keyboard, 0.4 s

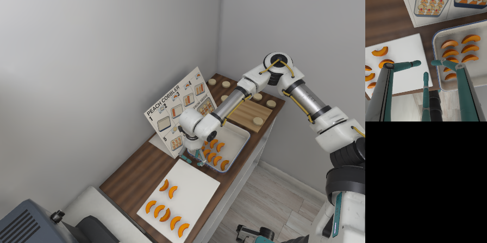R -8 900 505, 1 100 0, 98 -1 19, 33, tips 0 -23 199, 20 12 200, -20 11 200. Base. Camera 989, -6 77 64, 100 7 0

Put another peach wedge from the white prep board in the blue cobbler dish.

> a72 f8 s71 q1 x1
